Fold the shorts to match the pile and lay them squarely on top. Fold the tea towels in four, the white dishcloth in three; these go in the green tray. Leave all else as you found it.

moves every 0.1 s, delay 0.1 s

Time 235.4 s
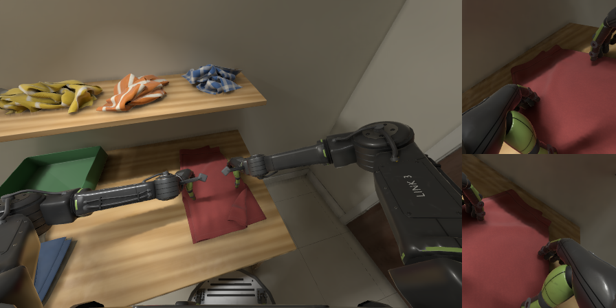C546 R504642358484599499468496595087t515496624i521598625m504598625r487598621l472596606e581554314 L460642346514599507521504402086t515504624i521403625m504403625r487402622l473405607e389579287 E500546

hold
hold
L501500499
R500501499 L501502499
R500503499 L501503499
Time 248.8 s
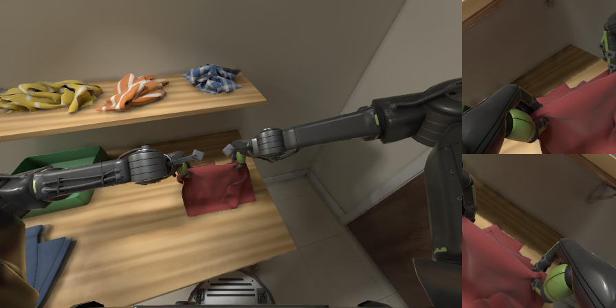C546 R507606348484599499468496595006t513535623i521549625m504564623r488546620l472588610e591529307 L463605336515599507521504402000t522458622i523440627m504445625r488443620l472449610e387566290 E500546

R504474490e505480490 L503474490e501486505
R504474491 L503474490e503485506
R503475491 L503474491e504487506
R503476492 L503475492e502488505
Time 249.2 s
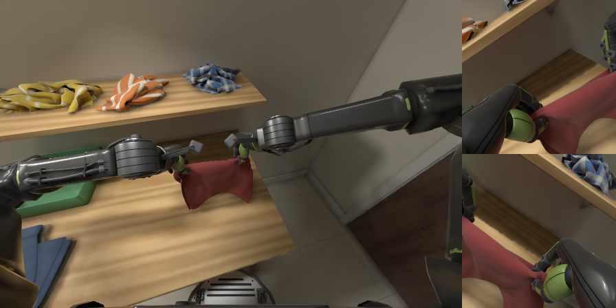C546 R508595344484599499468496595006t513535622i521549625m504564623r488545620l472588610e594521303 L464594332515599507522504402000t522458622i523440627m504445625r488443620l472449610e387560292 E500546

R503476493 L503477493
R502477494 L503478494
R502479495 L502479495
R502482495 L502481496
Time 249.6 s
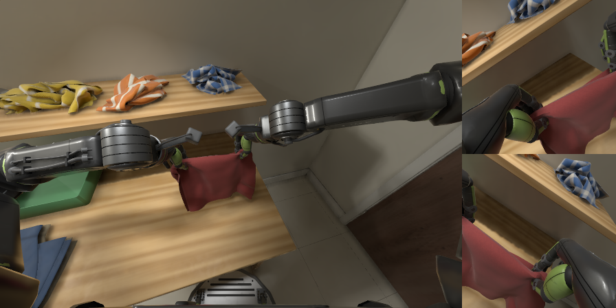C546 R509586342484599499468496595006t513535622i521549625m504564623r488545620l472588610e595516299 L465585330515599507521504402000t522458622i523440627m504445625r488443620l472449610e389555294 E500546

R501489497 L501489497
hold
R500498499
hold
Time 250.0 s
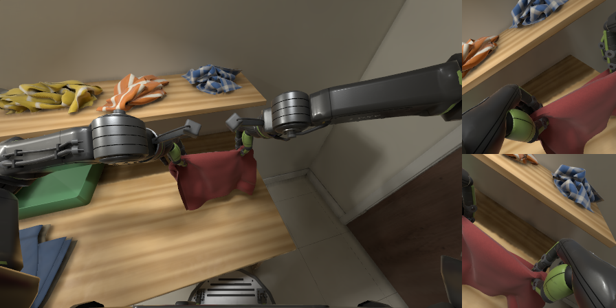C546 R509583341484599499468496595006t513535622i521549625m504564623r488545620l472588610e596514298 L465582329515599507521503402000t522458622i523440627m504445625r488443620l472449610e389554295 E500546

hold
hold
R501499499
L501498498
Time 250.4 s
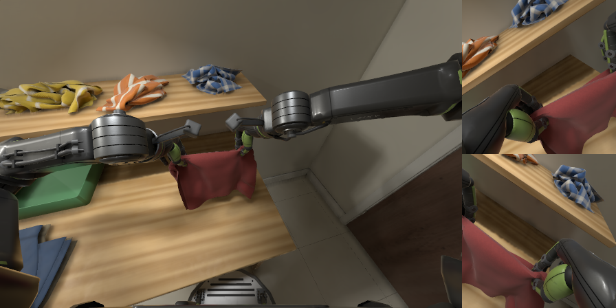C546 R509583341484599499468496595006t513535622i521549625m504564623r488545620l472588610e596514298 L465582329515599507521503402000t522458622i523440627m504445625r488443620l472449610e389554295 E500546

hold
hold
L500499499
hold
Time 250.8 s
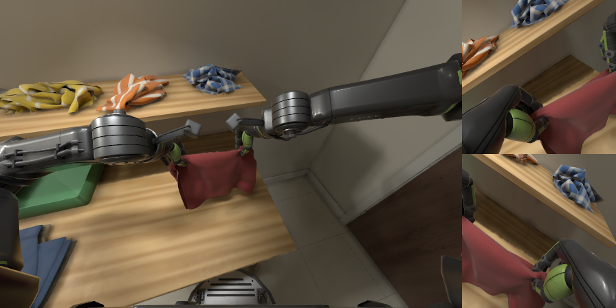C546 R509583341484599499468496595006t513535622i521549625m504564623r488545620l472588610e596514298 L465582329515599507521503402000t522458622i523440627m504445625r488443620l472449610e389554295 E500546

hold
hold
hold
hold
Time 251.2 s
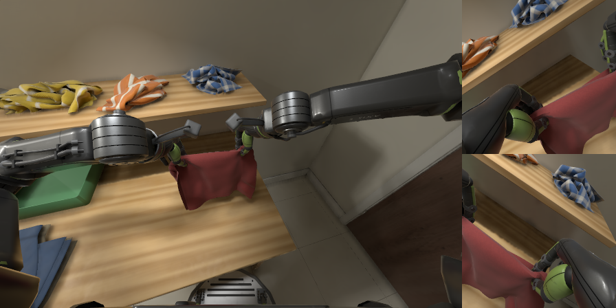C546 R509583341484599499468496595006t513535622i521549625m504564623r488545620l472588610e596514298 L465582329515599507521503402000t522458622i523440627m504445625r488443620l472449610e389554295 E500546

hold
hold
hold
hold
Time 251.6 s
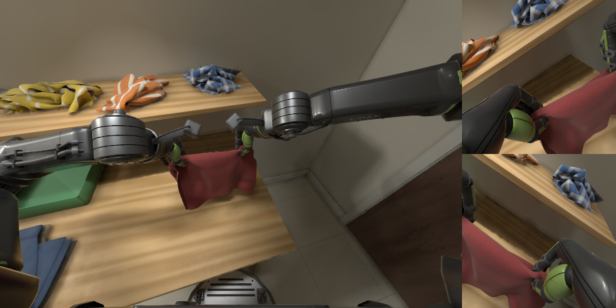C546 R509583341484599499468496595006t513535622i521549625m504564623r488545620l472588610e596514298 L465582329515599507521503402000t522458622i523440627m504445625r488443620l472449610e389554295 E500546

hold
hold
hold
hold
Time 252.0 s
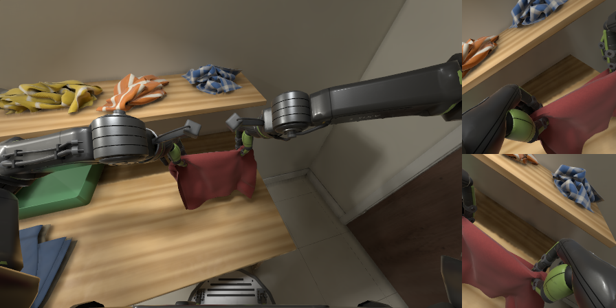C546 R509583341484599499468496595006t513535622i521549625m504564623r488545620l472588610e596514298 L465582329515599507521503402000t522458622i523440627m504445625r488443620l472449610e389554295 E500546

hold
hold
hold
hold
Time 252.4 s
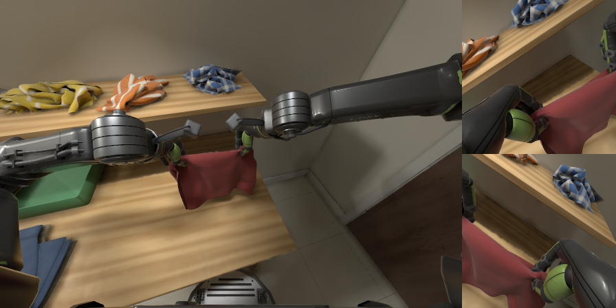C546 R509583341484599499468496595006t513535622i521549625m504564623r488545620l472588610e596514298 L465582329515599507521503402000t522458622i523440627m504445625r488443620l472449610e389554295 E500546

hold
hold
hold
hold
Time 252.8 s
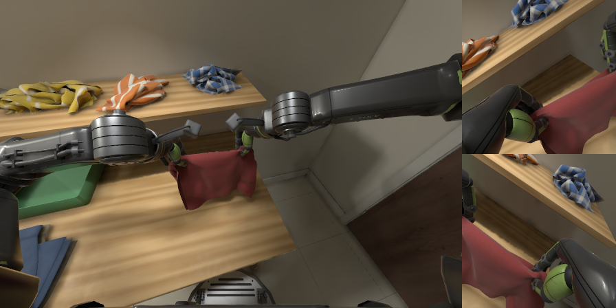C546 R509583341484599499468496595006t513535622i521549625m504564623r488545620l472588610e596514298 L465582329515599507521503402000t522458622i523440627m504445625r488443620l472449610e389554295 E500546

hold
hold
hold
B499501500
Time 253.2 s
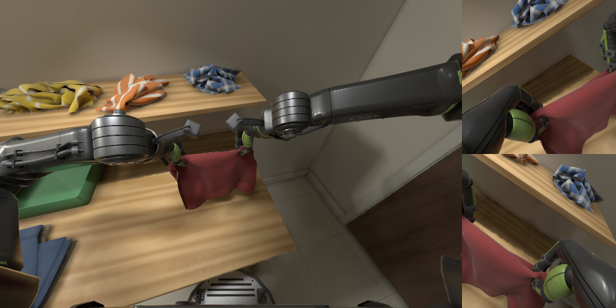C546 R509583341484599499468496595006t513535622i521549625m504564623r488545620l472588610e596514298 L465582329515599507521503402000t522458622i523440627m504445625r488443620l472449610e389554295 E500546

B496505503
B490511509
B482519515
B475527520
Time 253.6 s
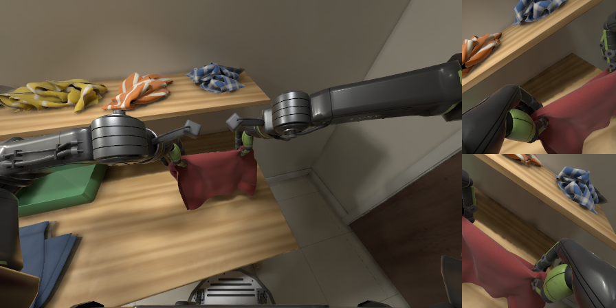C546 R509583341483599499468496595006t513535622i521549625m504564623r488545620l472588610e594514296 L465583328514599506521503402000t522458622i523440627m504445625r488443620l472449610e388554293 E500546

B470534525
B465539530
B460542532
B457545535
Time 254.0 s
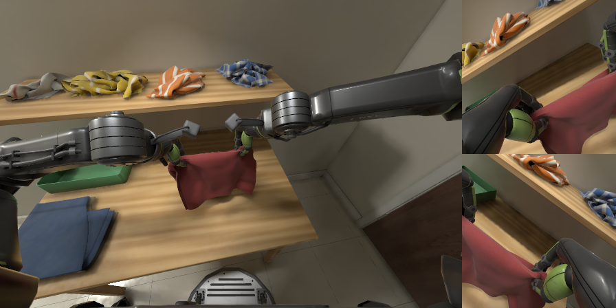C546 R509583341484599499468496594006t513535622i521549625m504564623r488545620l472588610e596514297 L465582329515599507521503402000t521458622i523440627m504445625r488443620l472449610e389554294 E500546

B455547537
Lt499471484 B455548537
B456548536
B458546535
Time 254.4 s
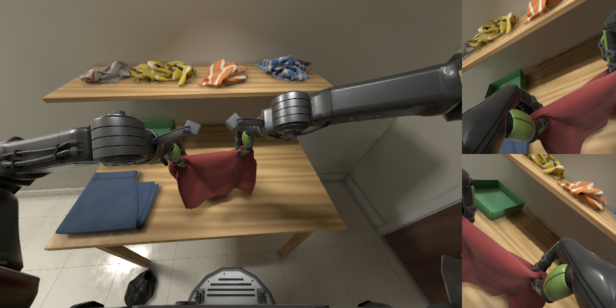C546 R509583341484599499468496595006t513535622i521549625m504564623r488545620l472588610e596514298 L465582329515599507521504402000t521458622i523440627m504445625r488443620l472449610e390554295 E500546

B460542533
B464538529
B469533525
L503498500500500501500 B476527520
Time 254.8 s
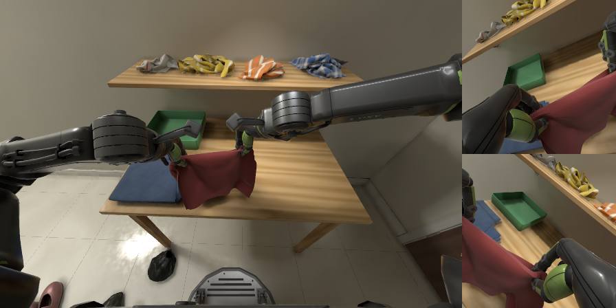C546 R510583342484599499468496595006t513535622i521549625m504564623r488545620l472588610e600515299 L466582330515599507521503402000t521458622i523440627m504445625r488443620l472449610e393554298 E500546

B482520515
B489512509
hold
L503499500
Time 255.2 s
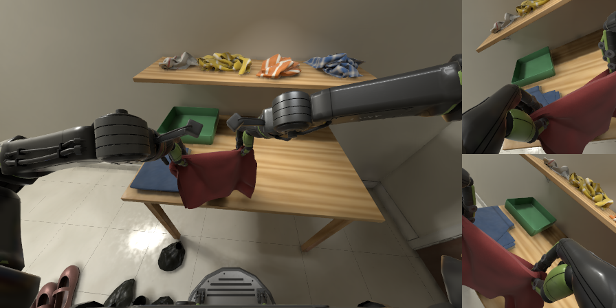C546 R510583342484599499468496595006t513535622i521549625m504564623r488545620l472588610e598515298 L466582330515599507521504402000t521458622i523440627m504445625r488443620l472449610e391554297 E500546

hold
hold
hold
hold
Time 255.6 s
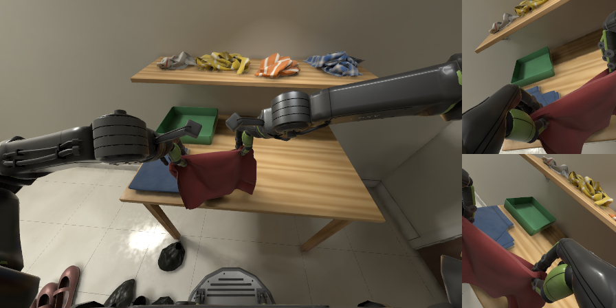C546 R509583341484599499468496595006t513535622i521549625m504564623r488545620l472588610e595515297 L465582329514599507521503402000t521458622i523440627m504445625r488443620l472449610e389554295 E500546

hold
hold
hold
R501499499
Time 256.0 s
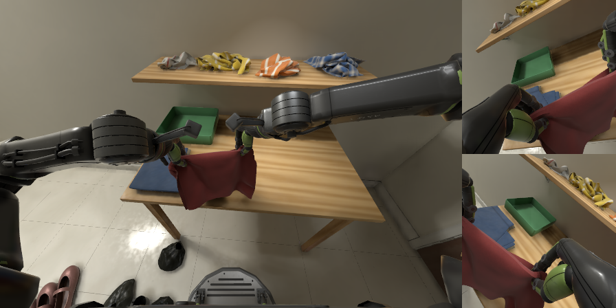C546 R509583341484599499468496595006t513535622i521549625m504564623r488545620l472588610e596514298 L465582329515599507521503402000t521458622i523440627m504445625r488443620l472449610e389554295 E500546

hold
hold
hold
hold
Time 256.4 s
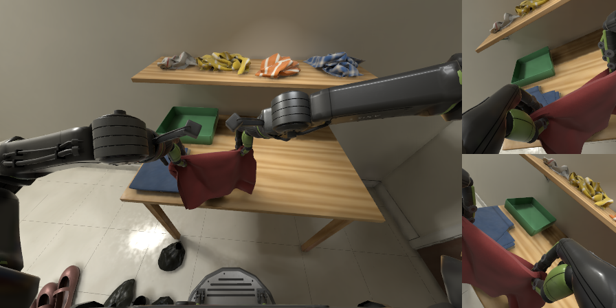C546 R509583341484599499468496595006t513535622i521549625m504564623r488545620l472588610e596514298 L465582329515599507521503402000t521458622i523440627m504445625r488443620l472449610e390554295 E500546

hold
hold
hold
hold
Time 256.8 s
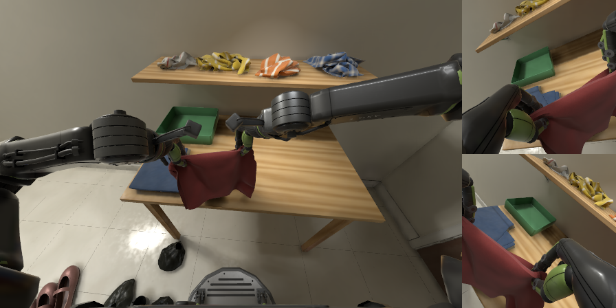C546 R509583341484599499468496595006t513535622i521549625m504564623r488545620l472588610e596514298 L465582329515599507521503402000t521458622i523440627m504445625r488443620l472449610e390554295 E500546

hold
hold
hold
hold
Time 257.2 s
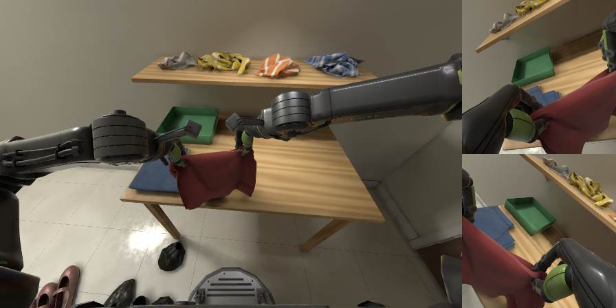C546 R509583341484599499468496595006t513535622i521549625m504564623r488545620l472588610e596514298 L465582329515599507521503402000t521458622i523440627m504445625r488443620l472449610e390554295 E500546

hold
hold
hold
hold
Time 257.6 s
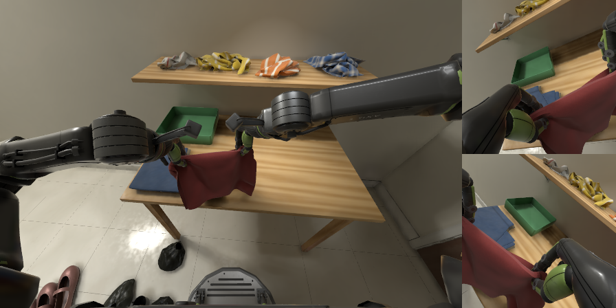C546 R509583341484599499468496595006t513535622i521549625m504564623r488545620l472588610e596514298 L465582329515599507521503402000t521458622i523440627m504445625r488443620l472449610e390554295 E500546

hold
hold
hold
hold
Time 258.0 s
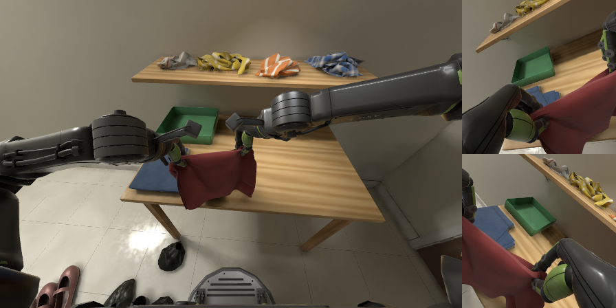C546 R509583341484599499468496595006t513535622i521549625m504564623r488545620l472588610e596514298 L465582329515599507521503402000t521458622i523440627m504445625r488443620l472449610e390554295 E500546

hold
hold
hold
hold
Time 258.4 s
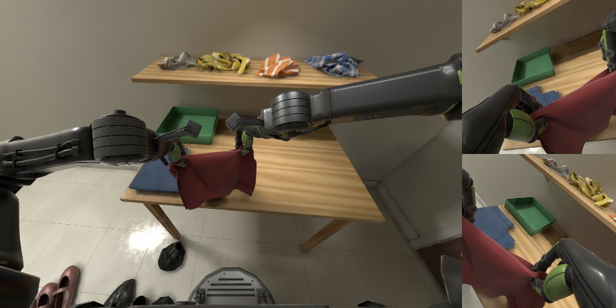C546 R509583341484599499468496595006t513535622i521549625m504564623r488545620l472588610e596514298 L465582329515599507521503402000t521458622i523440627m504445625r488443620l472449610e390554295 E500546

hold
hold
hold
hold
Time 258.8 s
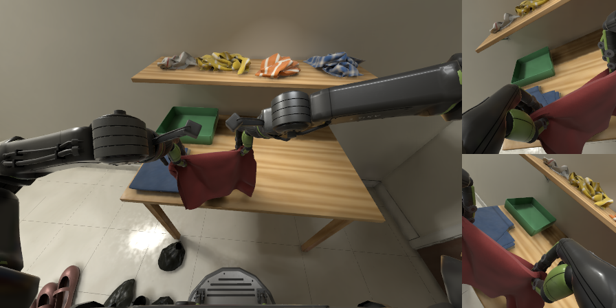C546 R509583341484599499468496595006t513535622i521549625m504564623r488545620l472588610e596514298 L465582329515599507521503402000t521458622i523440627m504445625r488443620l472449610e390554295 E500546

hold
hold
hold
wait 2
B502501503
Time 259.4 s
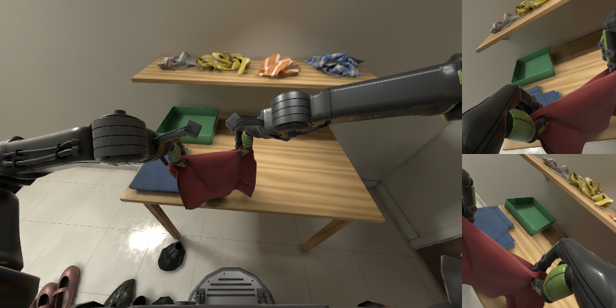C546 R509583341484599499468496595006t513535622i521549625m504564623r488545620l472588610e596514298 L465582329515599507521503402000t521458622i523440627m504445625r488443620l472449610e390554295 E500546

B508504515
B517509533
B525514549
B529516556
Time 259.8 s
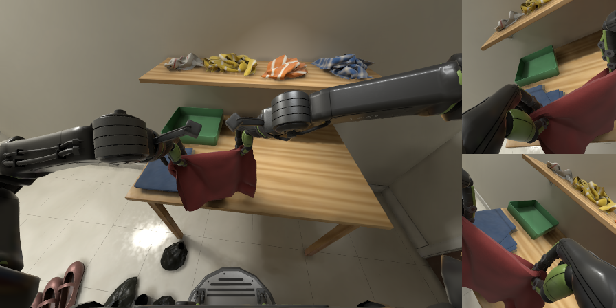C546 R509583342483599499468495595006t513535622i521549625m504564623r488545620l472588610e592515303 L465582330514599507521504402000t521458622i523440627m504445625r488443620l472449610e386554296 E500546

B528515554
B523512544
B515508529
hold
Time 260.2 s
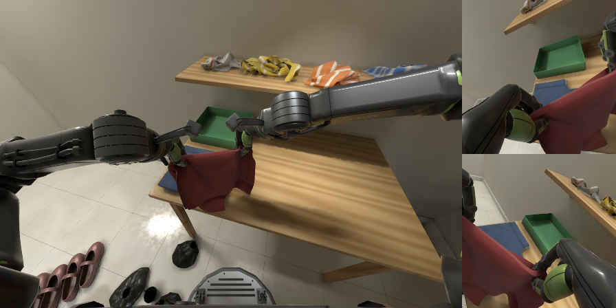C546 R509584341484599498468497595006t513535622i521549625m504564623r488545620l472588610e597514296 L466583329515599506521503402000t521458622i523440627m504445625r488443620l472449610e390554293 E500546

hold
hold
hold
hold
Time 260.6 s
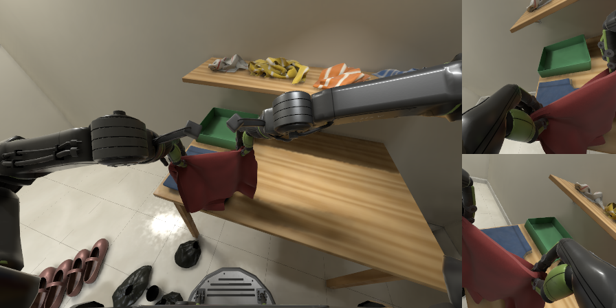C546 R509582341484599499468495595006t513536622i521549625m504564623r488545620l472588610e595514298 L465582329514599507521504402000t521458622i523440627m504445625r488443620l472449610e389554296 E500546

hold
hold
hold
hold
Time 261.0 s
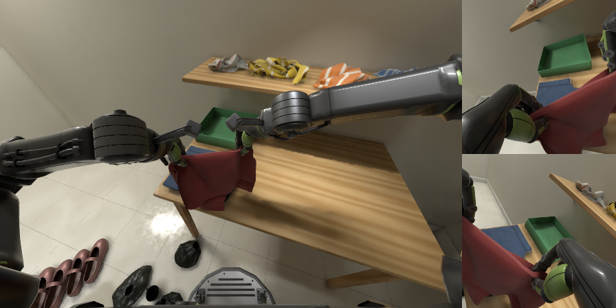C546 R509583341484599499468496595006t513536622i521549625m504564623r488545620l472588610e596514297 L465583329515599507521503402000t521458622i523440627m504445625r488443620l472449610e390554295 E500546

hold
hold
R499499505501502500500 L499499508501502500500
R499499511501503500500 L499499517501504500500
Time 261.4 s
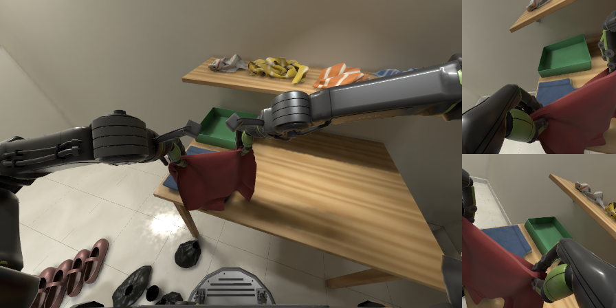C546 R509583342484599499468496595006t513536622i521549625m504564623r488545619l472588610e595514298 L465582330515599507521504402000t521458622i523440627m504445625r488443620l472449610e389554295 E500546

R498499513501504500500 L499499520501504500500
R498499513502505500500 L499499520502504500500
R499499513502505500500 L499499521503505499500
R499499514502504500500 L499499521502505499500
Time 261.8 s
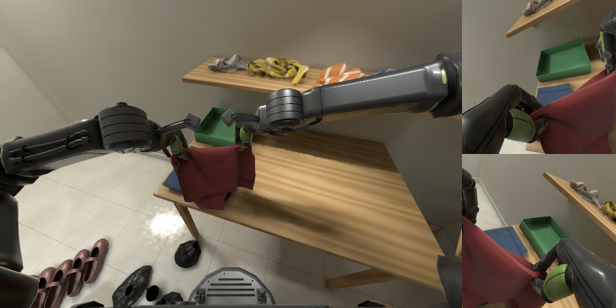C546 R508583348484599502475494597006t513536622i521549625m504564623r488545619l472588610e592515300 L465583339515599508514506401000t521458622i523440627m504445625r488443620l472449610e388556293 E500546

R498499515502505500500 L498498522502505500500
R498498515502505501500 L499498524503505500500
R498498516503505501500 L499499525503505499500
R498499517503506500500 L499499526503506499500
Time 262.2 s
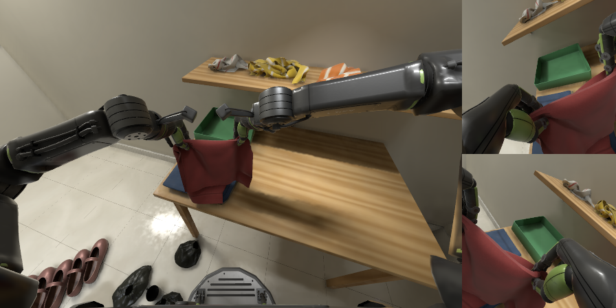C546 R507583355484598506482491598006t513536622i521549625m504564623r488545620l472588610e589516303 L464583350516598509506509401000t521458622i523440627m504445625r488443620l472449610e388557293 E500546

R499499517502506500500 L498498527503506500500e502499502
R498498518502506500500 L498498528503506500500
R498498519503506500500 L499498529503506499500
R498499518503506500500 L499499528503506499500
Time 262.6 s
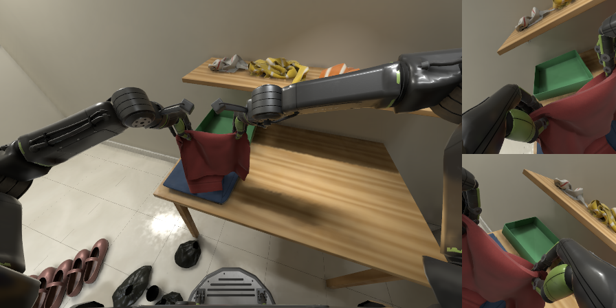C546 R506584364485598511491488599005t513536622i521549625m504564623r488545620l472588610e584517306 L463583363517598511497512401000t521458622i523440627m504445625r488443620l472449610e390558295 E500546

R498499518503506500500 L498498529503506500500
R498499518503506500500e485501505 L498498529503506500500
R498498519503506501500 L498498528503506499500
R498498518503506501500 L499498528503506499500
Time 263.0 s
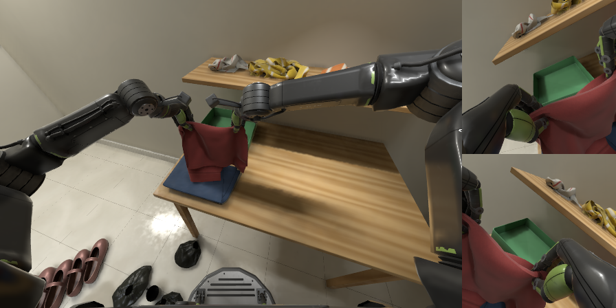C546 R505584373486598516500484599005t512536622i521549625m504564623r488545620l472588610e578518308 L462583376519597513487515402000t521458622i522440627m504445625r488443620l472449610e393559298 E500546

R498498517502506500500 L499498527503506500500e510497509
R499499517502506500500 L499499526503505500500
R499499517503506500500 L498498525503505500500
R498499515503505500500 L499499524503505500500
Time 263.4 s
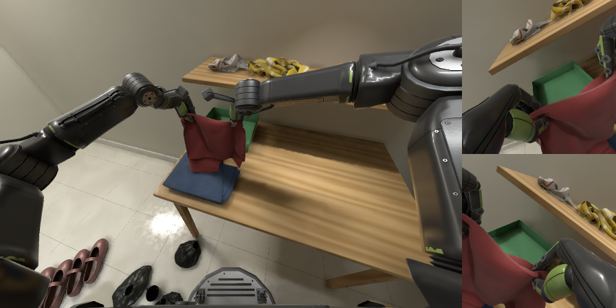C546 R504584381488597520509481598005t512536622i521549625m504564623r488545620l472588610e572520310 L461583389520597514479519404000t521457622i522440627m504445625r488443620l472449610e398558302 E500546

R498498514502505500500 L499498523503505500500
R499498514502505501500 L499498522502505500500
R499498513502505501500 L499498521502504499500
R499498513502505500500 L499498520503504500500
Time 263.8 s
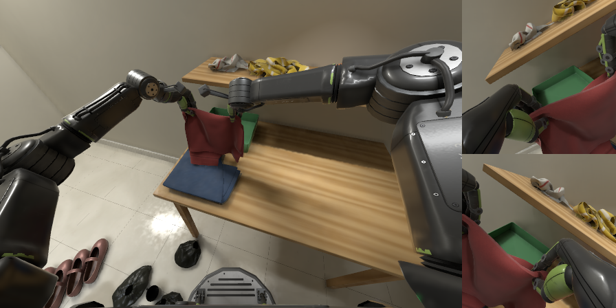C546 R503584389489596524517478596005t512536622i521549625m504564624r488545620l472588610e567522312 L460583400522596515471521407000t521457622i522440627m504445625r488443620l472449610e405559306 E500546

R499498512502504500500 L499498519503504500500i497526489
R500499511502504500500 L500497517502504500500
R500499506 L501498510m501510495
hold
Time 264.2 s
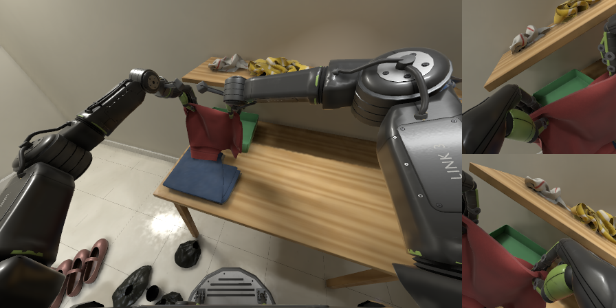C546 R503584394491596527523476594005t512536622i521549625m504564624r488545620l472588610e562524313 L460583408523596516465523409000t521457622i521441627m504445625r488443620l472449610e411558310 E500546

hold
L500498498501500500500
L500498498
hold
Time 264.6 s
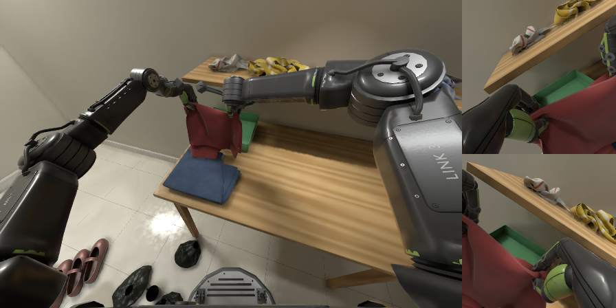C546 R502584394491596527523476594005t512536622i521549625m504564624r488545620l472588610e562524313 L460583408523596517465524409000t521457622i521441627m504445625r488443620l472449610e411559310 E500546

hold
R502498499
R502498499 L501497499
hold
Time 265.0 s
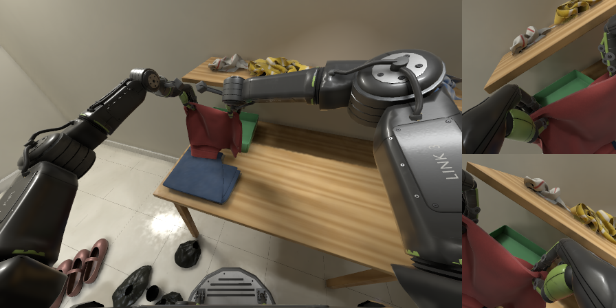C546 R503584394491596527523476594005t512536622i521549625m504564624r488545620l472588610e562524313 L459583408523596517465524409000t521457622i521441627m504445625r488443620l472449610e411558310 E500546

hold
hold
hold
hold
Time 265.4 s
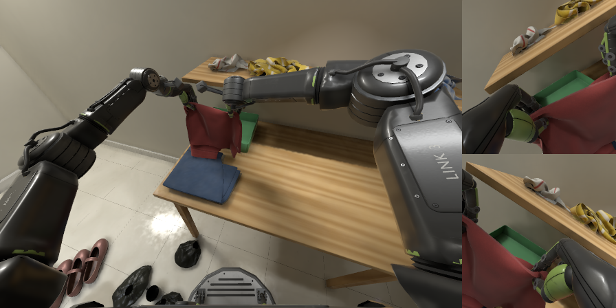C546 R503584394491596527523476594005t512536622i521549625m504564624r488545620l472588610e562524313 L459583408523596517465524409000t521457622i521441627m504445625r488443620l472449610e411558310 E500546

hold
hold
hold
hold
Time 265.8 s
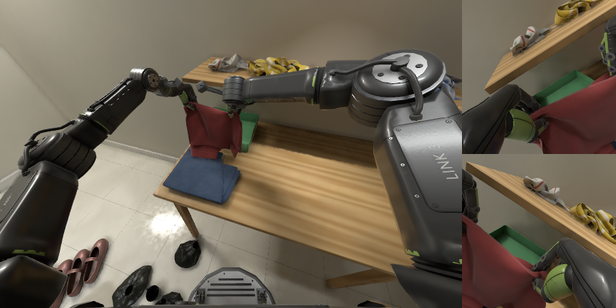C546 R503584394491596527523476594005t512536622i521549625m504564624r488545620l472588610e562524313 L459583408523596517465524409000t521457622i521441627m504445625r488443620l472449610e411558310 E500546

hold
hold
hold
hold
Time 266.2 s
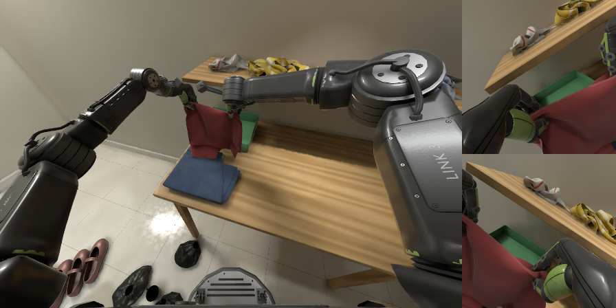C546 R503584394491596527523476594005t512536622i521549625m504564624r488545620l472588610e562524313 L459583408523596517465524409000t521457622i521441627m504445625r488443620l472449610e411558310 E500546

hold
R502494500 L502494499
R502490501501500500500 L502490501501500500500
R503487502 L502486502
R503486502501500500500 L502486502501500499500
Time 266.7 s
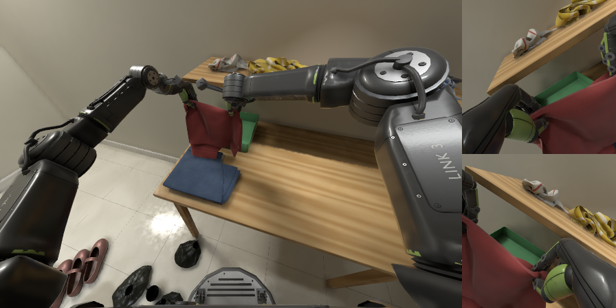C546 R503581395491596528523475594005t512537622i521549625m504564624r488545620l472588610e562523313 L460580409523596518465525410000t521457622i521440627m504445625r488443620l472449610e412557310 E500546

R502485502502500500500 L503486502
R502486502 L503486502501500500500
R502487502501500500500 L502486501502500500500
R502489501501500500500 L502489501
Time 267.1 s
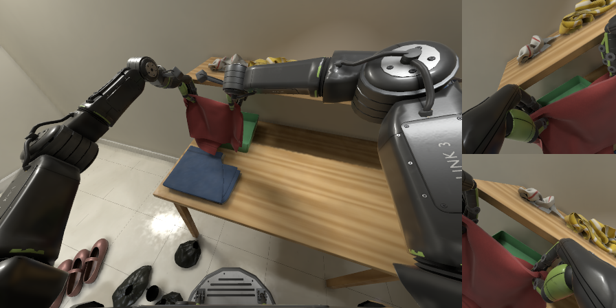C546 R504575397491595529523473594005t512537622i521549625m504564624r488545620l472588610e562521312 L460575411524595519466527410000t521457622i521440627m504445625r488443620l472449610e414554311 E500546

R501493500 L501492500
hold
hold
hold
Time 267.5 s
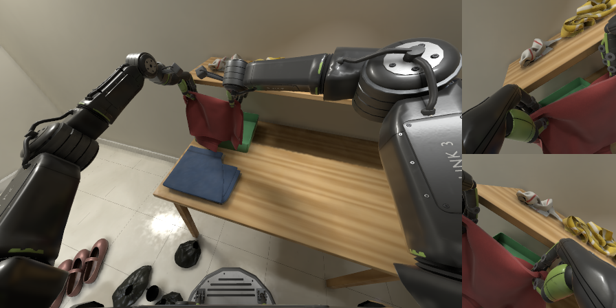C546 R504574398491595530523473593005t512537622i521549625m504564624r488545620l472588610e562520312 L460573411524595519466527410000t521457622i521440627m504445625r488443620l472449610e415554312 E500546

Rt506519493i498482492m500499500r500500501
Rt505512496i498486494m500502500r500501501l501502499
Rt504509497i499488495
Rm500502500
